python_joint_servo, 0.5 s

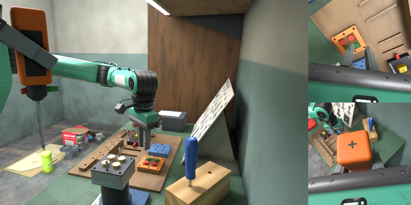R joints 120 74 -98 127 -84 51 -163, 537 -241 375, 59 52 -62, 66 -75 0, 42. L joints 77 21 -80 81 77 -94 -82, 652 66 87, 0 2 -100, -63 78 1, 24. Torso joints 642. Base. Camera 736 -549 387, -8 97 -24, 100 8 1
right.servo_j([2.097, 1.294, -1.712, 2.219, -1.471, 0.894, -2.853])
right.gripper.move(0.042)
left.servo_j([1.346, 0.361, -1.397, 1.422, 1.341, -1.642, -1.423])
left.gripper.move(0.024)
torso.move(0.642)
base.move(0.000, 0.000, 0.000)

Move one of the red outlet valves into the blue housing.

right.servo_j([2.101, 1.293, -1.709, 2.218, -1.466, 0.898, -2.852])
right.gripper.move(0.032)
left.servo_j([1.339, 0.308, -1.424, 1.359, 1.330, -1.599, -1.544])
torso.move(0.641)
